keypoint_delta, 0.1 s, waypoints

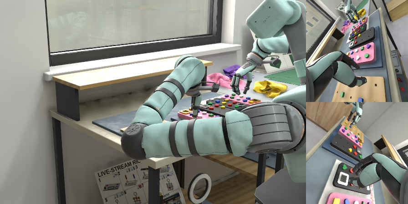R 340 394 1494, -2 100 -1, -95 -2 -32, 15, tips 12 25 104, 18 53 105, 3 53 106. L 137 408 1237, 1 100 2, -19 2 -98, 16, tips 13 -20 105, 13 -59 105, 6 -36 62. Base. Camera 479, 0 28 96, 100 0 0

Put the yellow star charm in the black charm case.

R500500500504500501495500498t500500500i500499500m500500500 L475507462501501504498501496t500499500i500500501m500500500 B500499500
